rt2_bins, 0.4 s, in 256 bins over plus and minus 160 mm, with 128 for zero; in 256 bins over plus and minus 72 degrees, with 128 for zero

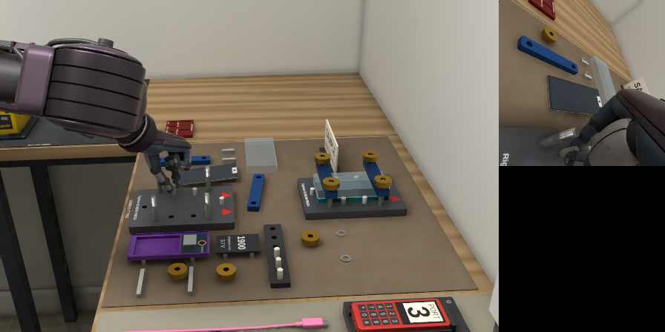R 426 -127 37, 12 -14 -98, 88 47 4, 0, tips 12 30 104, 14 46 106, 6 38 53, -9 35 47, -18 35 43. Base. Camera 190 -968 537, 36 80 -48, 91 -42 -2

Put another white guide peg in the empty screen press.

0 128 128 126 128 128 128 255 128 128 128 128 128 128 128 128 128 128 128 128 128 128 128 128 128 128
